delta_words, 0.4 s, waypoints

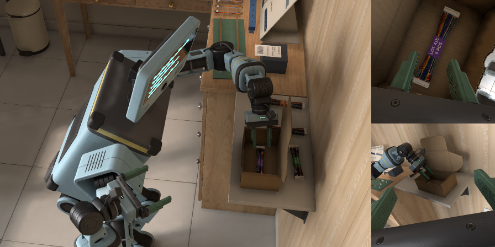R -76 1104 788, 82 7 56, 56 6 -83, 110. L 285 1335 1134, 8 88 -47, -100 5 -8, 42. Base. Camera 1417, 1 74 68, 100 -1 0

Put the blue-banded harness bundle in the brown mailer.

R right 0 L right 14 up 46 away 75 tipnear 3 ccw 24 tipleft 3 open 14 B500500500
